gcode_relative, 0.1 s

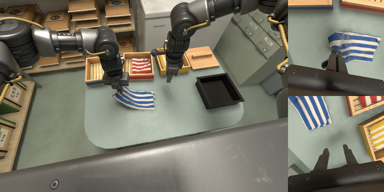R 499 -210 151, 0 -1 -100, 96 -26 0, 40. L 494 43 106, 1 0 -100, -24 -97 0, 3. Camera 115 -13 686, 48 -9 -87, -18 -98 0

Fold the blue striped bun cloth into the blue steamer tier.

T2 G91 G1 X0.8 Y-2.9 Z10.8 A0.0 B-0.1 C-0.3 S0.0
